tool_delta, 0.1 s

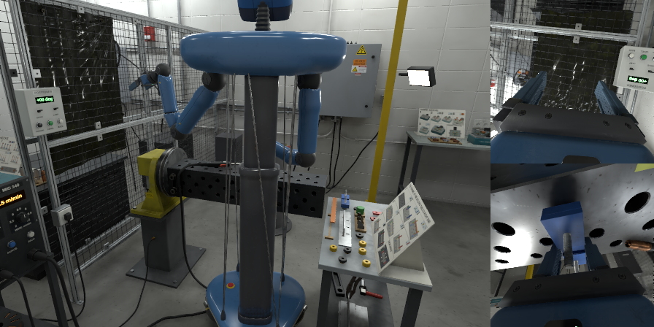R 147 612 1734, 14 89 43, -95 0 31, 45. L -590 121 1696, -76 42 49, -54 0 -84, 94. Base. Camera 791, 0 31 95, 100 -1 0

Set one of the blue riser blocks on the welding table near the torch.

R502500500500500500490 L500501500500500500500 B500500500
